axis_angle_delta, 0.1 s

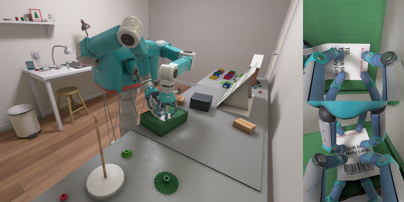R 395 -60 84, 76 -15 -64, -59 -58 -56, 25, tips 0 -22 122, 23 0 122, 0 16 121, -16 0 121. L 462 -70 81, 1 0 -100, 70 71 1, 42, tips 0 27 123, 29 0 123, 0 -29 123, -27 0 123. Base. Camera 901 -561 464, -67 60 -43, 66 75 2

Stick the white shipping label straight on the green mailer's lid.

right position: -0.3 -0.2 -0.2; rotation: -0.32 0.94 -0.11 0.5; gripper: 5.1; thumb: 0.0 -0.4 0.1; index: 0.5 0.0 0.0; middle: 0.0 2.4 -0.2; ring: -1.7 0.0 0.1
left position: 0.1 0.1 -0.6; rotation: 0.45 0.88 -0.17 0.5; gripper: 4.5; thumb: 0.0 0.2 0.1; index: 0.1 0.0 0.1; middle: 0.0 0.0 0.0; ring: -0.3 0.0 0.1
